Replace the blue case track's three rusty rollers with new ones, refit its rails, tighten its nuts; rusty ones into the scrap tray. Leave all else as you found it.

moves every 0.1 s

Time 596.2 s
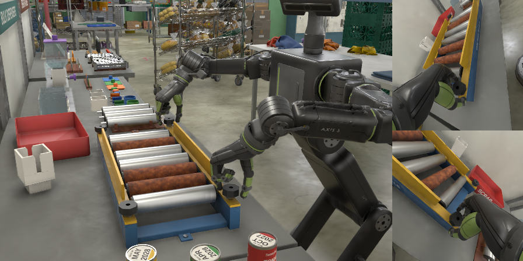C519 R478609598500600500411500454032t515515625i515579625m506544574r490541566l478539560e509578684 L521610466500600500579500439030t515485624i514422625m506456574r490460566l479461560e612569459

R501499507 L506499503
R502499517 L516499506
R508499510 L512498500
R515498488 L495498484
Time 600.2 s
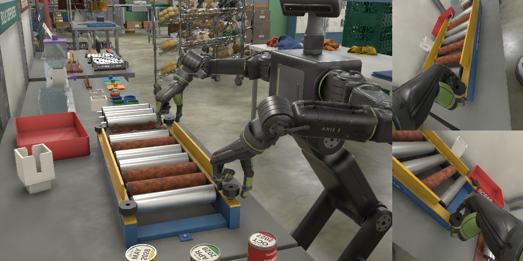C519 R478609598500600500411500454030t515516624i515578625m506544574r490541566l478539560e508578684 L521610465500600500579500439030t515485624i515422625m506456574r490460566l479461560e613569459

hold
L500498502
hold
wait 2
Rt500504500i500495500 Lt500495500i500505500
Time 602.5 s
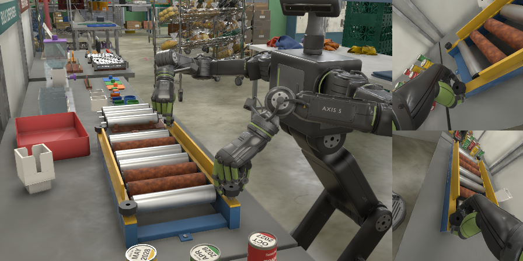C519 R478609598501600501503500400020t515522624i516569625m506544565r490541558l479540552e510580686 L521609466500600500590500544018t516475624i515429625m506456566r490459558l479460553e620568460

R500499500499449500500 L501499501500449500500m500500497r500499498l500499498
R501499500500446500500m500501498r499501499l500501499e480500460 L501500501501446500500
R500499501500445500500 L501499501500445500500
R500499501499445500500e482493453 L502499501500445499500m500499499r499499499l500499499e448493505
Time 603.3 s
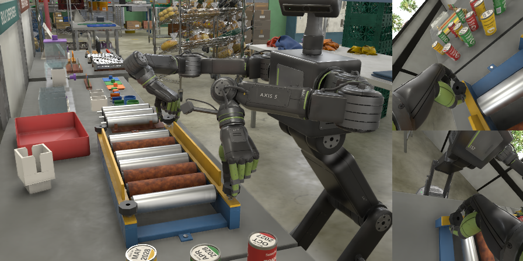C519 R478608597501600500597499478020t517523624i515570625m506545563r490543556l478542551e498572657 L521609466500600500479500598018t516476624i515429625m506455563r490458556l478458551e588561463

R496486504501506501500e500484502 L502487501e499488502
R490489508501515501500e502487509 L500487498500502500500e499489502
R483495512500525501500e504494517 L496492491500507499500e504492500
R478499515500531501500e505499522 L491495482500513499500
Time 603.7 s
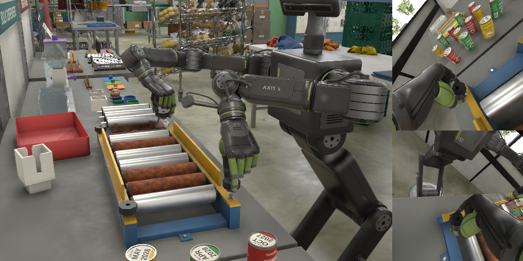C519 R472604601500600500588500452020t515523624i515570625m506545563r490543556l478542550e498567661 L520604463500600501485499599019t516476624i515430625m506455563r490458556l478458551e589557464

R477501515500533500500e506501522 L489498475500518500500
R478502514500534500500 L488500471500521501500
R479503514500534500500 L489502469499522501500t499487497r500499499
R483504511500534501500 L490505474499522501500
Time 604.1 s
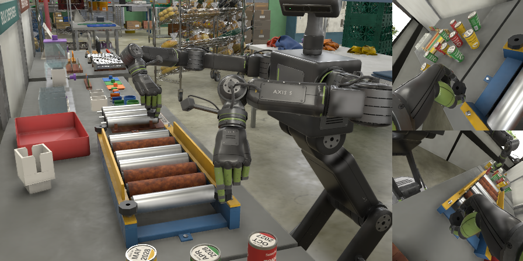C519 R464605606501600500559500419020t515523624i515570625m506545563r490543556l478542550e502568671 L515605452500600501512499599019t516476624i515429625m506455563r490458556l478458551e595558462

R490513508501534501500 L493516484499523500500
R496520504500533501500 L497525493500523500500
R499524502500533501500 L500531498500523501500
R501525501500534500500 L501530501500521501500
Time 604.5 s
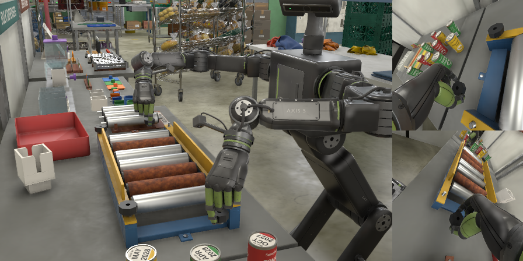C519 R460613608500600501513501401020t515523624i515570625m506545563r490543556l478542550e507571683 L513615447501600501544499590019t514476624i515429625m506455563r490457556l478458551e601563460

R502525501500534500500 L501526501499518501500
R501523501500531501500 L501520501499514501500
R501518500499525501500 L501514501500508500500
R501513500499517500500 L501508501500504500500
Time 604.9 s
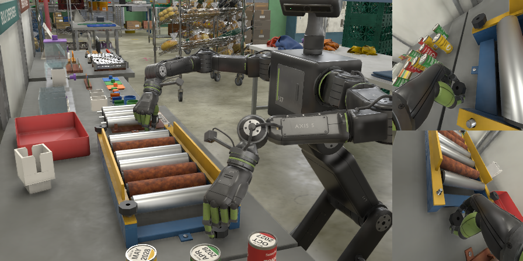C519 R460623608500600500466500406020t515523624i515570625m506545563r490543556l478542550e513573691 L513625447501600500562500579019t514476624i515429625m506455563r490457556l478458551e605567460

R501510501500508500500e502499503 L500506501
R501507501 L500504501
R501503501
R501500501500500500500
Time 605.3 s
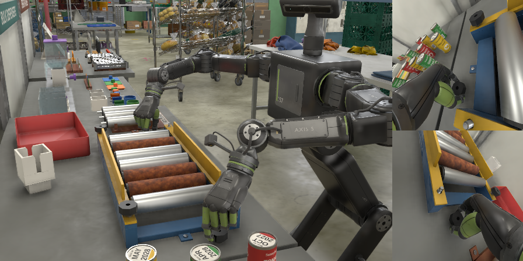C519 R460626608500600500462500407020t515523624i515570625m506545563r490543556l478542550e513573691 L513627447500600500563500578019t514476624i515429625m506455563r490457556l478458551e605568460

hold
Rt499513497
Rt499508498i501491498 Lt501492499i501509499
Rt500501500i500498500 L501498500t500499500i500502500
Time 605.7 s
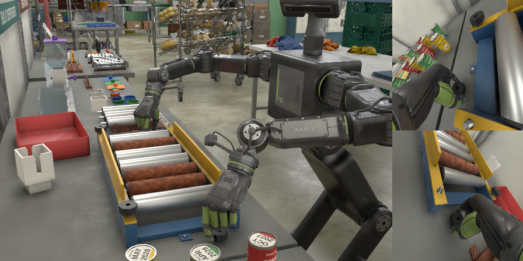C519 R460626608500600500462500408020t514522624i515570625m506545563r490543556l478542550e513573691 L513627447500600500563500578019t514477624i515429625m506455563r490457556l478458551e605568460

R501498500t501499500i500502500 L501497500t500502500i500498500
R501497500t501497500i500504500 L501496501t500503500i500496500
R501493501t500493500i500509500m500500502r500499501l500499501 L501493501t500508500i500492500m500500502r500501501l500501501
R501484501t500492500i500509500m500499506r500499502l501497503 L501484501t500508500i500492500m500501506r500501502l500500503e500494500
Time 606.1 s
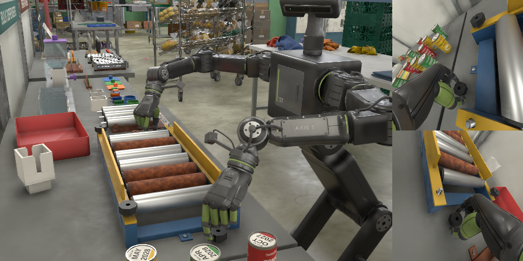C519 R460625608500600500462500407026t515519624i514574625m506545563r490543556l478541551e513573691 L513625447500600500562500578025t514480624i515425626m506455563r490457556l478458551e606568460

R500473501t500495500i500506500r500499505l500499504 L501473501t501506500i500495500m500500506r500500505l500501504e501491500
R500459500m500500506r500497505l501499503 L501460501m500500506r500501504l501503504e499487501
R503454498500501500500m500500506r500498506l501500506 L501454504501501500500m500500505r500502507l501502505
R508453492500503500500 L501453512500503500500m500501505r500501505
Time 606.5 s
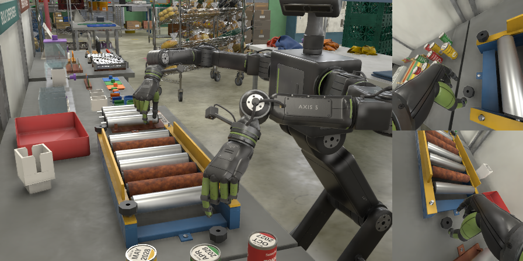C519 R460610608500600500461500408034t515514624i514580625m506544571r490540562l479539555e513568691 L513610448500600500563500578033t515486624i515420625m506456571r490459561l478461556e606563460

R514461483500509500500r500500504 L501461524499508501500r500501505
R522477472499519501500m500500501l500500502 L501477537499518502500r500500502l501500502
R529491464498526502500m500500501 L502491546499526502500
R533498461498528503500r500500501 L502498550498528502500
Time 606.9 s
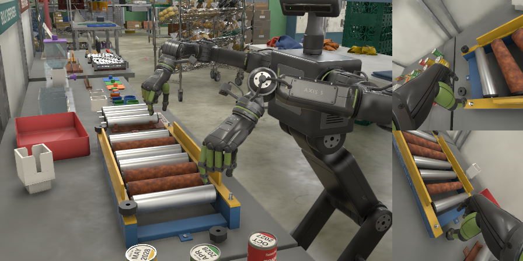C519 R469599597498600499440498420034t515514624i514580625m506544574r490540565l479539559e511562688 L513600462498600499580502561033t515486624i515420625m506457574r490460566l479461559e609562460

R533500459498528502500 L501500553498528503500
R532500458497527502500e480483456 L501501553499527503500
R529504463497525502500 L501505547500524502500e502499500
R521514475498518502500 L501514534500517501500
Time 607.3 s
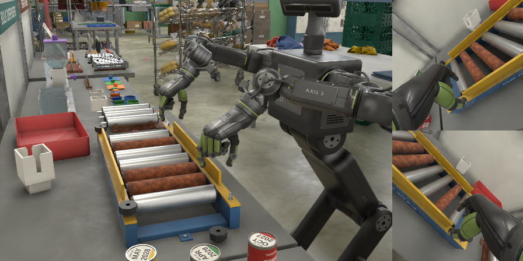C519 R483601577494600497413493451033t515514624i514580625m506544574r490540566l479539560e503556671 L514601485493600498597507522033t515486624i515420625m506457574r490460566l479461560e611562460

R513521486499511501500 L501520521500510501500
R505520495 L501520510
R502514500 L501514504
R501506502 L501506502500500500500
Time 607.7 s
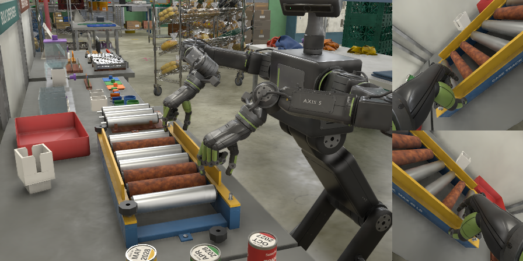C519 R485609575493600497410492457034t515514624i514580625m506544574r490540566l479539560e500559664 L514609488493600499598507517033t515486624i515420625m506457574r490460566l479461560e611564460

hold
L501499500
hold
Rt500505500i500495500 Lt500495500i500505500
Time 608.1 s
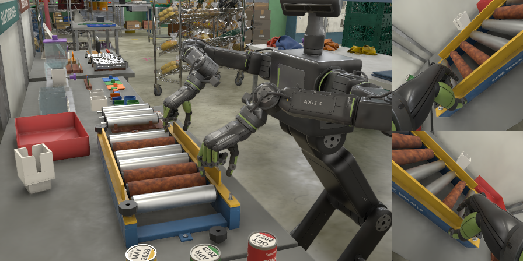C519 R485608575493600497410492457034t515514624i514580625m506544574r490540566l479539560e500559664 L514609488493600499598507517033t515486624i515420625m506457574r490460566l479461560e611564459

hold
Rt500505500i500495500 Lt500495500i500505500
Rt500504500i500494500 Lt500496500i500506500
Rt500504500i500494500 Lt500496500i500506500
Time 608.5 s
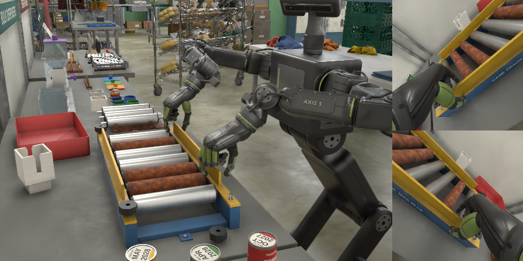C519 R485608575493600497410492457025t515519624i515575626m506544574r490540566l479539560e500559664 L514609488493600499598507517025t515481624i515426626m506457574r490460566l479461560e611564459

Ri500494500 Li500506500
Rt500504500i500494500 Lt500496500i500506500
Rt500504500i500494500 Lt500496500i500506500
Rt500504500i500494500 Lt500496500i500506500
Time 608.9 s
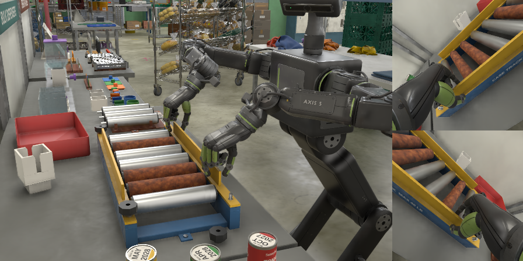C519 R485608575493600497410492457016t515524624i515567626m506544574r490540566l479539560e500559664 L514609488493600499598507517016t515476624i515434626m506457574r490460566l479461560e611564459

Rt500504500i501494500 Lt500496500i500506500
Rt500504500i501494500 Lt500496500i501506500
Rt500504500i501494500 Lt500496500i501506500
Rt500504500i500494500 Lt500496500i501506500
